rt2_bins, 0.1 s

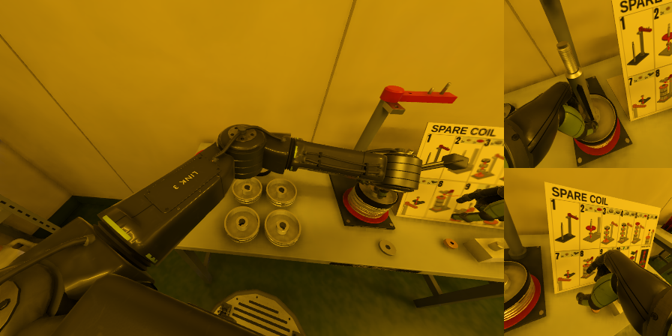R 477 -422 135, 27 31 -91, 88 -47 10, 29, tips 15 16 124, 15 77 126, 6 43 74, -10 41 66, -22 40 59. L 506 -243 112, 9 -41 -91, -98 -21 0, 18, tips 15 -23 124, 15 -67 125, 7 -45 63, -10 -42 56, -22 -42 51. Base. Head 17 45. Camera 99 20 515, 67 21 -71, 30 -95 0

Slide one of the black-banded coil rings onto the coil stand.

0 128 128 128 128 128 128 179 128 128 128 128 128 128 128 128 128 128 128 128 128 128 128 128 128 128 128 128 128 247 128 128 128 128 128 128 128 128 128 128 128 128 128 128 128 128 128 128 128 128
